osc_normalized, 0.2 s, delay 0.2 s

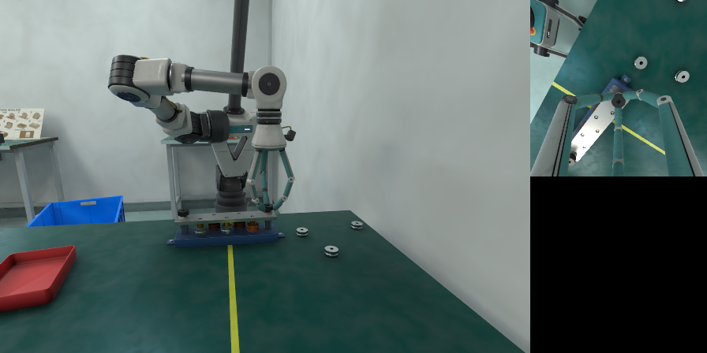R 660 -81 87, 0 0 -100, 99 -13 0, 20, tips 0 -16 199, 14 7 199, -17 9 199. Base. Camera 1295 -349 329, -90 37 -24, 38 93 0

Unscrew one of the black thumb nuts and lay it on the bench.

[0.000, 0.000, 0.000, 0.000, 0.003, 0.706, 0.94, 0.000, 0.000, 0.000, 0.000, 0.000, 0.000, 0.000, 0.000, 0.000, 0.000, 0.000, 0.000]
